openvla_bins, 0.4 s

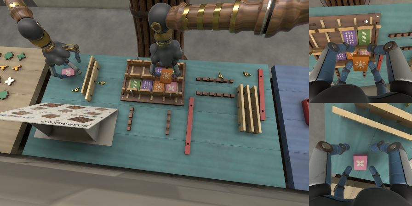R -475 -201 885, 7 33 94, -56 79 -24, 95, tips 0 -57 179, 57 0 179, 0 57 178, -58 0 179. L 61 -164 742, 14 35 93, 81 -58 10, 65, tips 0 39 177, 38 0 177, 3 -46 178, -46 3 178. Base. Camera 1604, -6 -33 -94

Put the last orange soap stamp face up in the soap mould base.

128 128 128 128 128 128 125 128 128 128 128 128 128 128 128 128 128 128 128 68 84 156 127 127 121 66 128 128 128 128 128 128 128 128 128 128 128 128 128 128 128
